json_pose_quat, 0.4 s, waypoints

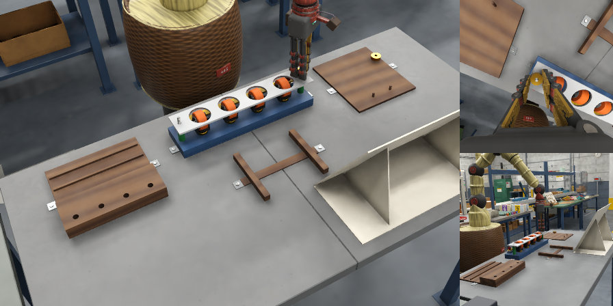R 508 28 112, 1 0 -100, 26 -96 0, 27. Camera 1237 -832 992, -53 43 -73, 67 74 -5
{"arm": {"position": [0.508, 0.028, 0.112], "rotation": [0.000, 0.991, 0.133, 0.005], "gripper": 0.027}}

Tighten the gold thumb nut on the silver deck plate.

{"arm": {"position": [0.508, 0.027, 0.113], "rotation": [0.001, 0.991, 0.136, 0.004], "gripper": 0.038}}
